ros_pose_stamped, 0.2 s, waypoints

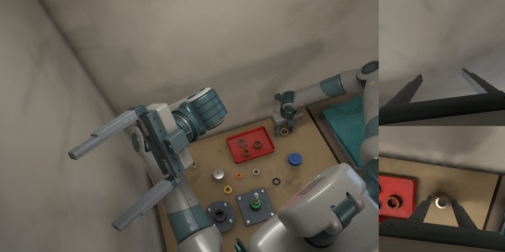R 566 -361 13, 0 0 -100, -22 -98 0, 66. L 237 322 947, -36 88 30, -60 3 -80, 128. Camera -9 212 1379, 53 -12 -84, -45 -88 -16
right_pose: {position: {x: 0.5656, y: -0.3614, z: 0.0131}, orientation: {x: -0.994, y: 0.108, z: 0.000, w: 0.000}}
right_gripper: {position: 0.0663}
left_pose: {position: {x: 0.2375, y: 0.3216, z: 0.9465}, orientation: {x: -0.588, y: 0.053, z: 0.374, w: 0.715}}
left_gripper: {position: 0.1280}

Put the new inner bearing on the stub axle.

right_pose: {position: {x: 0.5656, y: -0.3624, z: 0.0130}, orientation: {x: -0.994, y: 0.106, z: -0.002, w: -0.001}}
right_gripper: {position: 0.0263}
left_pose: {position: {x: 0.2377, y: 0.3211, z: 0.9463}, orientation: {x: -0.588, y: 0.053, z: 0.375, w: 0.715}}
